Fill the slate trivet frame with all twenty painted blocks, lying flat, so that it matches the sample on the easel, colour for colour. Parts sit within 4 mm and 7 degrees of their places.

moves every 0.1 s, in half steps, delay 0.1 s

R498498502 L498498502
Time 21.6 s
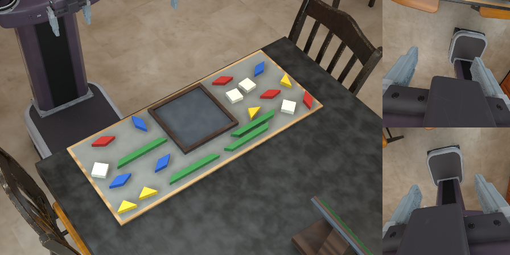C552 R422796574500600500416500446094e372702605 L511799612500600500416500446094e461708648

B503503500
B509510502
B518520503
B526529505
B533537506
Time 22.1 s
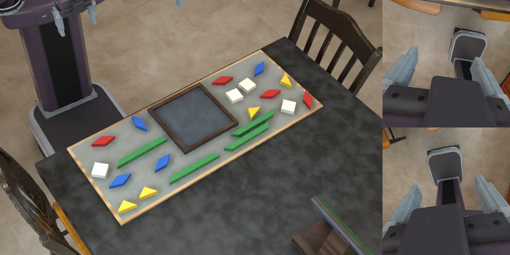C552 R429796574501600500416501445094e378702604 L517798612501600500416501446094e467708647

B538544507
B542547507
B543548508
B542547508
B538544507
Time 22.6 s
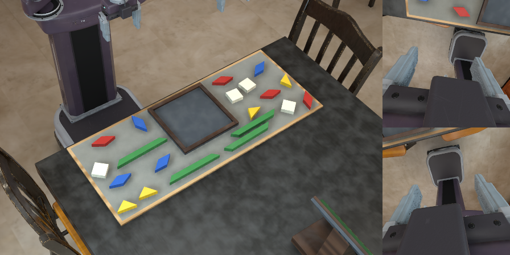C552 R464796570500600500418500443094e409702600 L551799611500600500417500444094e497708645

B533538505
B526529504
B518520503
B509510502
hold
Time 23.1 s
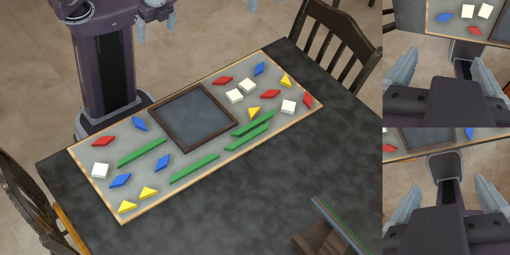C552 R486796568500600500419500442094e433702597 L573799611500600500418500442094e520707644

hold
hold
hold
hold
hold
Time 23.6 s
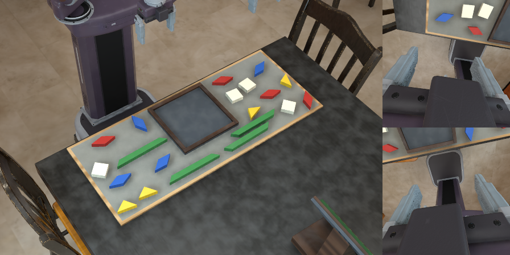C552 R486796568500600500419500442094e435702597 L573799610500600500418500442094e522708643

hold
hold
R492506495500496500482 L498506502500502500482
R487518489500492500465 L500516500500506500465
R478534480500486500500 L500532500500510500500
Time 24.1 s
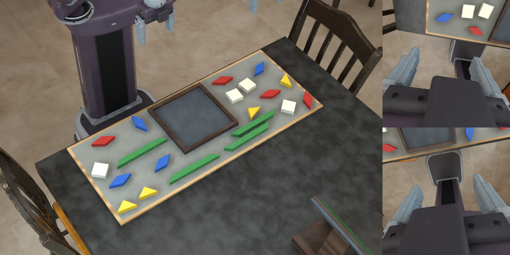C552 R486797567500600500420500440073e435702596 L573800611500600500418500443073e522708643

R468550469500480500482 L500546500500516500482
R456570456500470500500 L500564500500522500500
R446586445500464500500 L502578498500526500500
R443592441498462500500 L502586498500528498500
R441592441498460500500 L504586498498528498500
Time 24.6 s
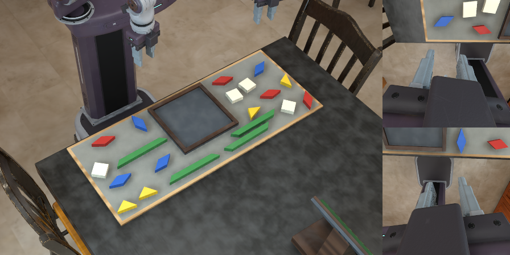C552 R476815557500600501437501423041e439706588 L574816610499600500409500459041e529713639

R441590441498460500500 L502584500498530498500
R441590441498460500500 L502582500498530498500
R441590441496460500500 L502582500500530498500
R441588441496460500500 L504584500500528500500
R441588441498460500500 L504582498498528500500
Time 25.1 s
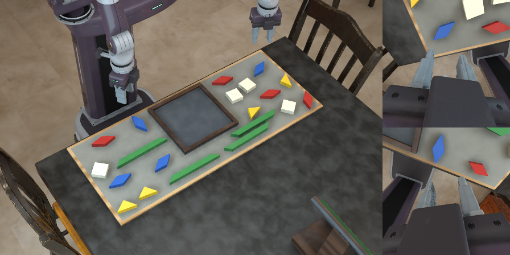C552 R461839541500600501469501405041e444717568 L575839610500600500401500485041e539724632

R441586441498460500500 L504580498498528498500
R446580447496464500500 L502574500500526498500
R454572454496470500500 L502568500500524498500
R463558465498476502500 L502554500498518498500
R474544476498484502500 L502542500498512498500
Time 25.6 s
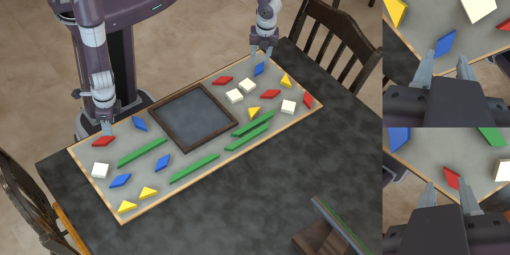C552 R449860527501600501500501400041e440735548 L576860609500600500400500508041e549739627

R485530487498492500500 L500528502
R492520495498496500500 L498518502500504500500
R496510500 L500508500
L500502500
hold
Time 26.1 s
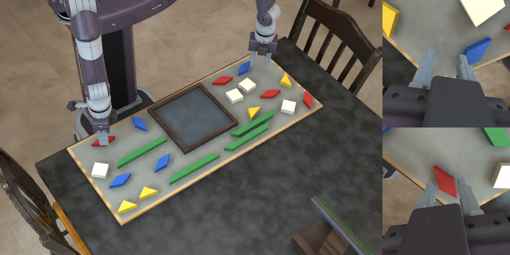C552 R446866524500600501506501400041e439742543 L577866609500600500401500513041e551745625

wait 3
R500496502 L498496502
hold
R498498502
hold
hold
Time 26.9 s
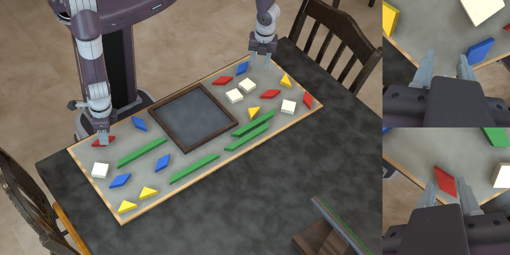C552 R446866524500600500506500400041e439742543 L576865609500600500401500513041e551745625

L484486503500502500500
L468476503500506500500
L450482502500510500500
L442496503500512500500
L446506503500510500500
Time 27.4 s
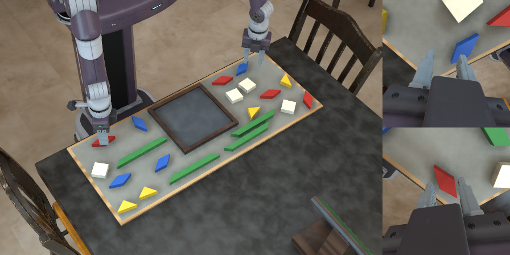C552 R446866524500600500506500400041e439742543 L571862609500600500401500517041e548741625

L460508503500508500500
L476510502
L488512501500502502500
hold
hold
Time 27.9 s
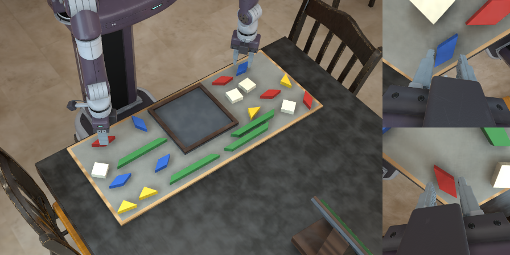C552 R446866524500600500506500400041e439742543 L561865610500600500403500523041e545741622

L500498502
hold
hold
L500506500
L502514500
L502518500500502500500
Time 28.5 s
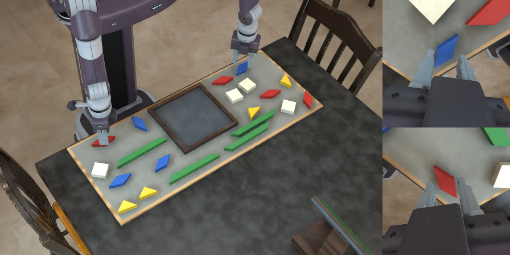C552 R446866524500600500506500400041e439742543 L561866610500600500403500523041e545742622

L502516502
L500510502
L500506502
hold
L498500502498500498482
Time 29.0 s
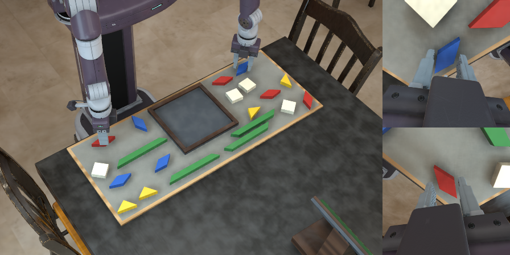C552 R446866524500600500506500400041e439742543 L562870609500600500403500524041e547745621

hold
L500500500500500500500
hold
L500496500
L498488502
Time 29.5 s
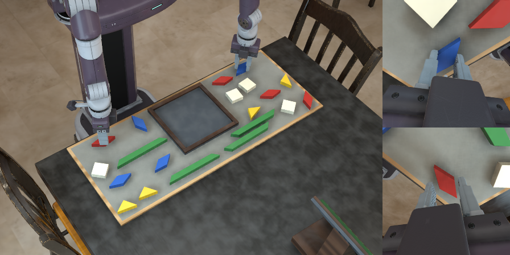C552 R446866524500600500506500400041e439742543 L562870609500600500403500524030e547746621

L498476502500500500504
L496466498500502500500
L491462489500504500500
L477462466500512500500
L461466443500522500500
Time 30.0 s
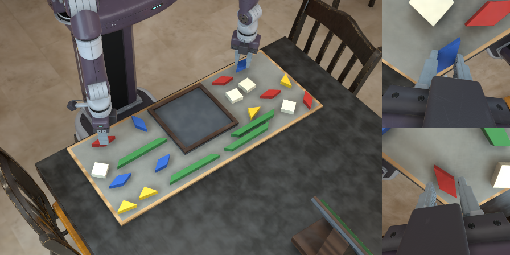C552 R446866524500600500506500400041e439742543 L561864608501600500403501525030e544740622

L445478419500530502500
L434490402500536502500
L430498396500540502500
L429500394500540502500
L429500394498540502500
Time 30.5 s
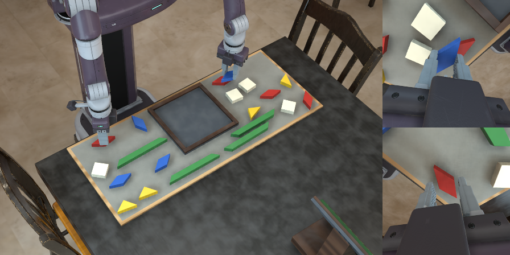C552 R446866524500600500506500400041e439742543 L549859589501600501412500548030e530738610

L428500396498538502500
L436502406498536502500
L445504417498532502500
L457506436498524502500
L469510457498516502500
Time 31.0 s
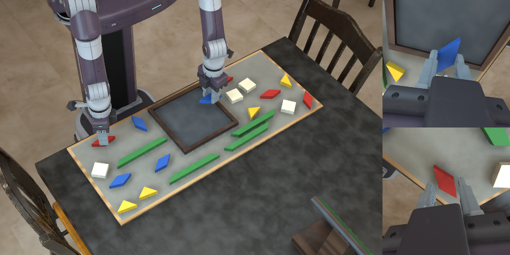C552 R446866524500600500506500400041e439742543 L532860562500600501433499575030e517745597

L484512477498508502500
L495512492498504500500
hold
hold
L500498502
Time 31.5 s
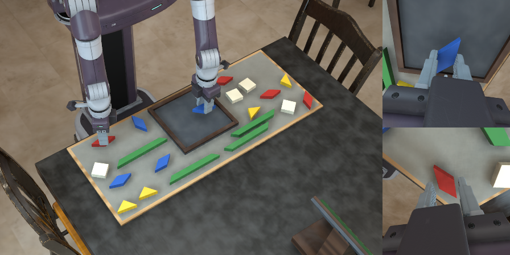C552 R446866524500600500506500400041e439742543 L526862554500600501442499581030e514749593

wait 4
L502500502
hold
hold
hold
L502498502
L504500500498502500500
L504504500
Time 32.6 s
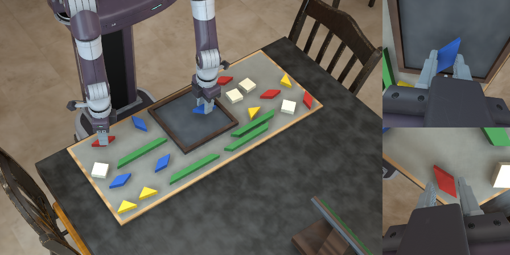C552 R446866524500600500506500400041e439742543 L527863554500600500442500581030e515749593

L502506500
L500512502498500500500
L500516502
L500518502
L502514502
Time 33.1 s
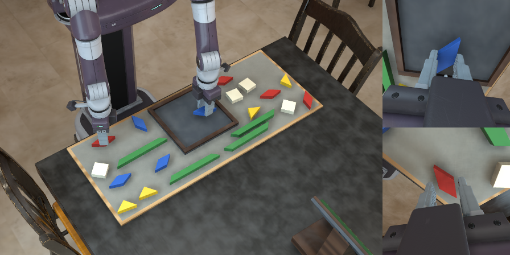C552 R446866524500600500506500400041e439742543 L527866553500600499442501582030e515751593

L500508502
L500502502
L500500502
L500500502500500500510
L500500502500500500504
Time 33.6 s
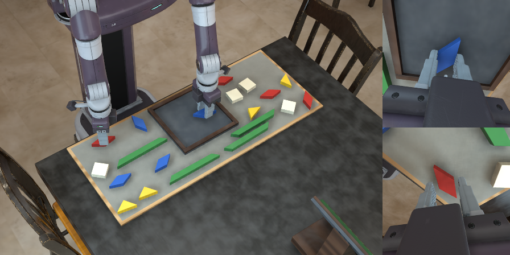C552 R446866524500600500506500400041e439742543 L527868553500600499442501582030e515753592

hold
hold
L500496502
L500486502
L502476504
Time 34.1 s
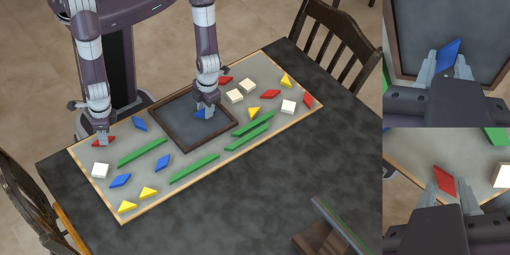C552 R446866524500600500506500400041e439742543 L527868553500600499442501582034e515753592

L505470512500498500503
L510472525500498500505
L519482542500496500500
L525492558500494500500
L532498579502492500500
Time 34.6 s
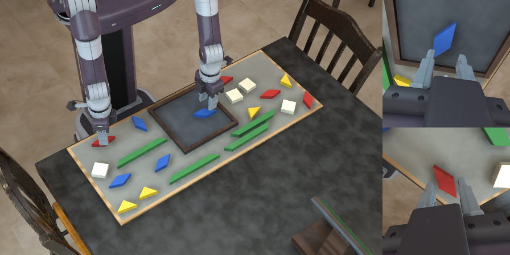C552 R446866524500600500506500400041e439742543 L529862558500600499441501581039e517747596

L539498592502492500500
L542498598500492500500
L542498598500492500503
L537502589502492500500
L532504577502492500500
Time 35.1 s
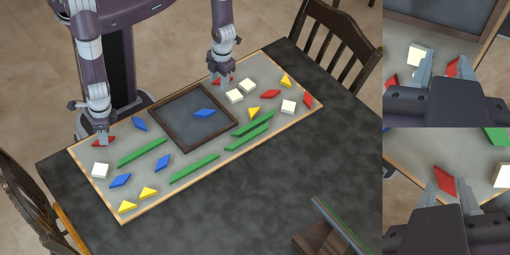C552 R446866524500600500506500400041e439742543 L539862581500600499435501576042e526740606

L525506560502494500500
L516508544502496500500
L510512525
L503512512
L502508504
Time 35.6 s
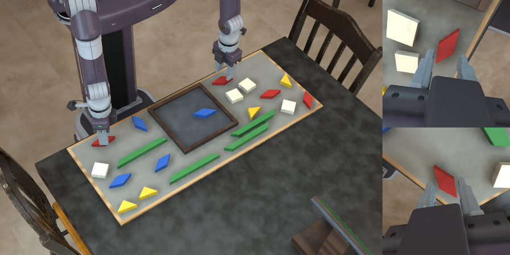C552 R446866524500600500506500400041e439742543 L545864595499600499432500573042e532740612

hold
hold
hold
hold
L500506500
L500514500
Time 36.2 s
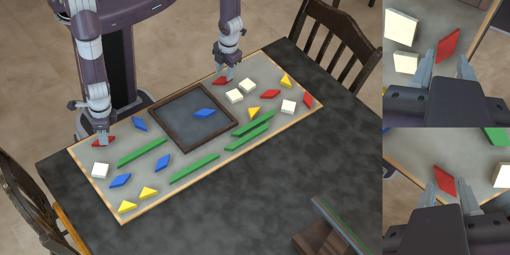C552 R446866524500600500506500400041e439742543 L545866595500600500432500573042e533741611

L500516500
L500514500
L500510502
L500506502
L500502502
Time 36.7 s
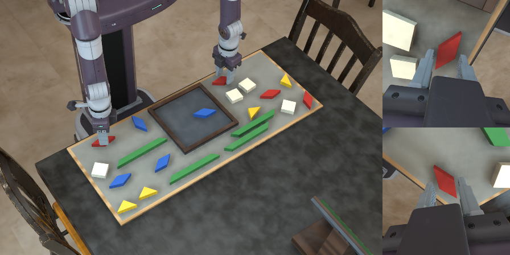C552 R446866524500600500506500400041e439742543 L545870595500600500432500573042e534745610

L500500502500500500481
L500500502
hold
hold
L498498502
L498488502
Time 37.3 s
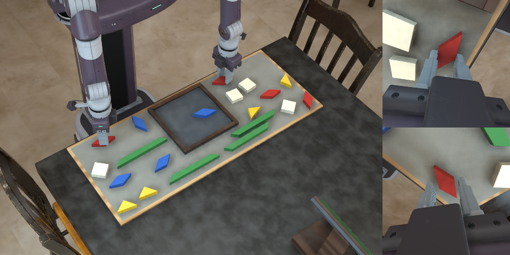C552 R446866524500600500506500400041e439742543 L545870595500600500432500573030e534745610

L500476500500500498504
L496466498500496500500
L491462489500492500500
L475462468500480500500
L457466444500466500500
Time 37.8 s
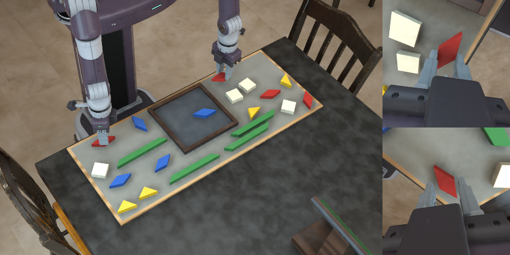C552 R446866524500600500506500400041e439742543 L544863593500600500428501570030e531740611

L440480421500454502500
L429492408500446502500
L431500408498446502500
L438504421498452502500
L453508440498462502500
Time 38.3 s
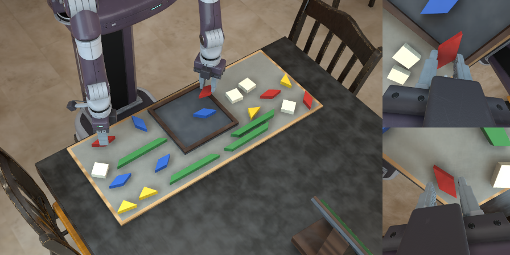C552 R446866524500600500506500400041e439742543 L528859571500600500406500533030e518739602

L467510457498474502500
L482512476498486502500
L493512491498494502500
L498506500498498500500
hold
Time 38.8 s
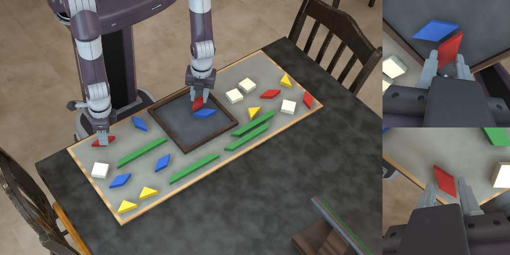C552 R446866524500600500506500400041e439742543 L522862563499600499401499516030e513744597

hold
hold
R504504502 L502504500
R506508504 L504510498
R506510504 L502516500
R506510502 L500518502
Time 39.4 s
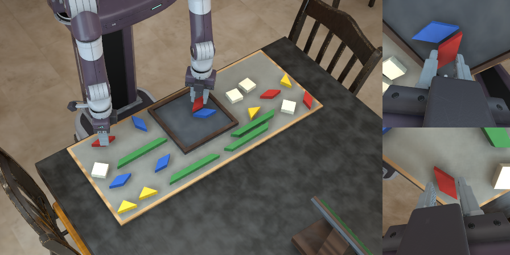C552 R446867524500600500506500400041e439743543 L522864563500600499401500516030e513745596

R504510502 L500516502
R502508502 L502514500
R500506504 L502508498
R500504504 L502504500
hold
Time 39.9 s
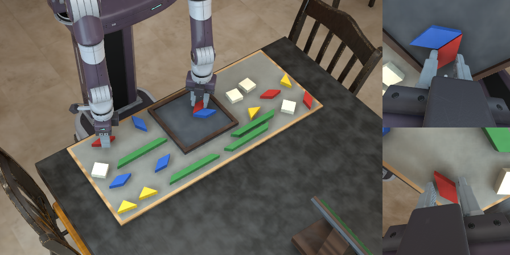C552 R447870524500600500506500400041e440745542 L523868562500600499401500516030e514749595

R500500502500500500482 L500502502500498500510
L500502502500500500504
hold
hold
R500496502 L500496502
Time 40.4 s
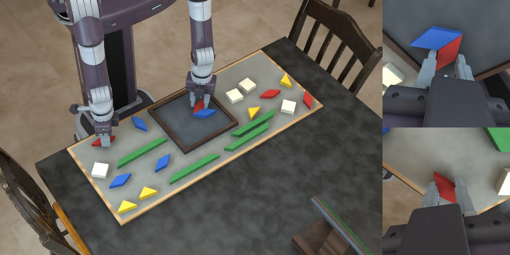C552 R447871525500600501506501400030e440746542 L523868562500600499401500516034e514750594

R500486502500500500504 L500486502
R502474502 L502476504
R506466502500502500500 L513470509500498500503
R516462505498504500500 L527472512500494500505
R541462511500514500500 L548482522500492500500
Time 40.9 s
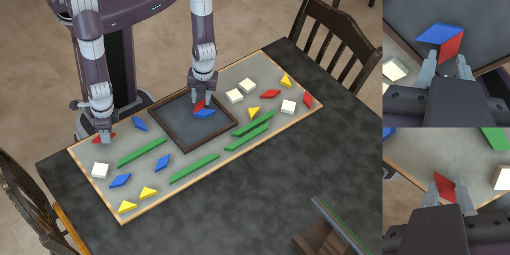C552 R447866525500600500506500400030e440742544 L524864562500600499401500516034e514746596

R573466518500526500500 L572492530500490500507
R602478525500536500500 L595498540500486500500
R620492530500542498500 L610500547500482500500
R628498533502546498500 L616500552502482500500
R630498531500546498500 L618500552502482498500
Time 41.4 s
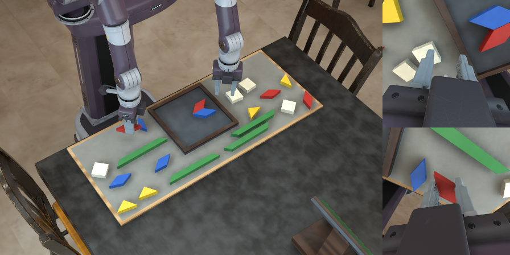C552 R471860530500600500476500403030e453738552 L547862572499600499400499503041e527744602

R630498533500546498500 L618498550500480498500
R628498533500548496500 L618498550500480498500
R628498533500548496500 L618498550500482498500
R626500531500546496500 L616498550500482498500
R614502528500540498500 L607502545502484496500
